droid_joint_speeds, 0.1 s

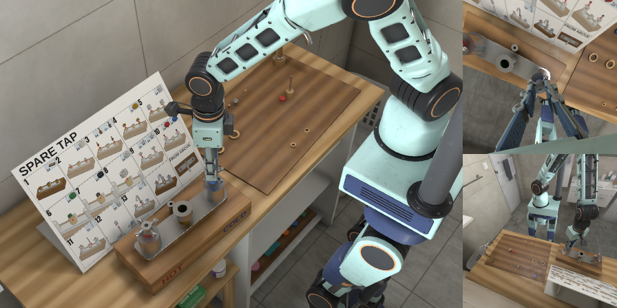R joints -69 30 -34 114 25 43 -15, 359 289 181, 0 0 -100, 57 -82 0, 22. Torso joints 445. Base. Camera -144 858 1126, 40 -51 -76, -79 -61 -1

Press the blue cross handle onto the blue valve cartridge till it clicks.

[0.08, 0.11, 0.08, -0.02, 0.07, -0.08, -0.06, 0.92, 0.000, 0.000, 0.000, 0.00]
